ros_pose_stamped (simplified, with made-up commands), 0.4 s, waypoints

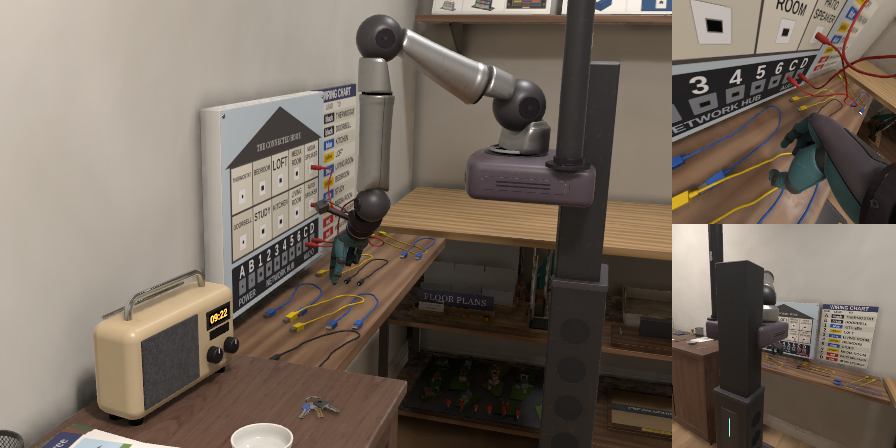R 454 107 75, 24 11 -97, 44 -90 0, 23, tips 15 18 124, 15 70 125, 6 43 74, -10 40 66, -22 39 59. Base. Camera -117 1757 624, 32 -92 -24, -94 -33 1
pose: {position: {x: 0.4542, y: 0.1067, z: 0.0753}, orientation: {x: -0.966, y: -0.222, z: -0.129, w: 0.029}}
gripper: {position: 0.0235}
thumb: {thumb_x: 0.0151, thumb_y: 0.0183, thumb_z: 0.1244}
index: {index_x: 0.0152, index_y: 0.0701, index_z: 0.1254}
middle: {middle_x: 0.0065, middle_y: 0.0433, middle_z: 0.0740}
ring: {ring_x: -0.0101, ring_y: 0.0402, ring_z: 0.0664}
little: {little_x: -0.0216, little_y: 0.0394, little_z: 0.0595}
base: {forward: 0.0000, left: 0.0000, turn_left: 0.000}

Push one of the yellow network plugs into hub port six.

pose: {position: {x: 0.4652, y: 0.1304, z: 0.0778}, orientation: {x: -0.909, y: -0.354, z: -0.204, w: 0.078}}
gripper: {position: 0.0158}
thumb: {thumb_x: 0.0153, thumb_y: 0.0231, thumb_z: 0.1244}
index: {index_x: 0.0153, index_y: 0.0670, index_z: 0.1254}
middle: {middle_x: 0.0055, middle_y: 0.0433, middle_z: 0.0740}
ring: {ring_x: -0.0102, ring_y: 0.0400, ring_z: 0.0659}
little: {little_x: -0.0206, little_y: 0.0394, little_z: 0.0595}
base: {forward: -0.0001, left: 0.0000, turn_left: 0.000}
